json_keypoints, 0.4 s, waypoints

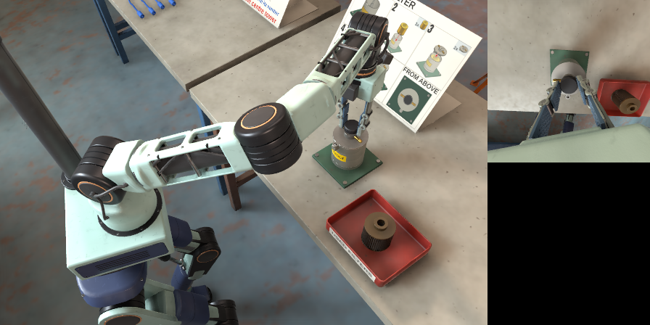R 612 72 158, 0 0 -100, 58 -81 0, 38. Base. Camera 227 -572 995, 8 59 -80, 96 -27 -10
{"arm": {"points": [612.2, 72.4, 278.1, 594.8, 95.5, 158.0, 628.6, 48.2, 158.1]}, "base": [0.0, 0.0, 0.000]}

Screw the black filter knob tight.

{"arm": {"points": [612.4, 72.0, 277.6, 609.8, 96.2, 157.5, 613.7, 47.4, 157.6]}}
